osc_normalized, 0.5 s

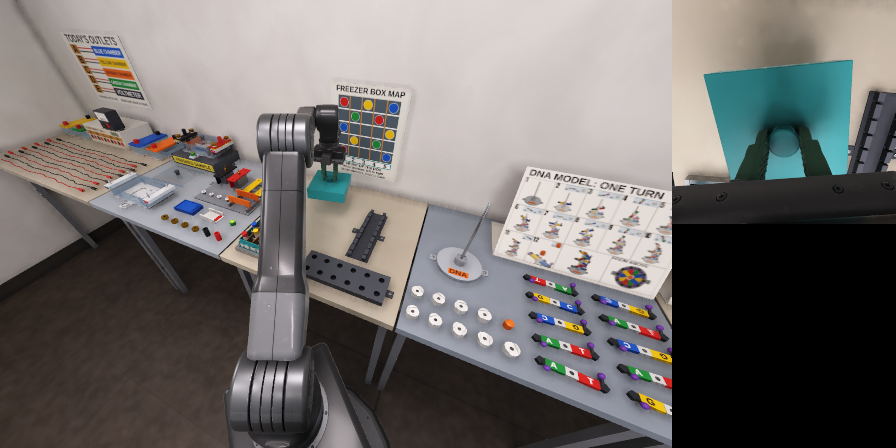R 657 -367 947, 0 -1 -100, -63 -78 0, 31. Base. Camera -92 -38 1443, 67 -32 -67, -43 -90 0

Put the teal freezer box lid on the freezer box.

[-0.221, 0.719, 0.007, 0.000, -0.002, -0.110, 0.99, 0.000, 0.000, 0.000]
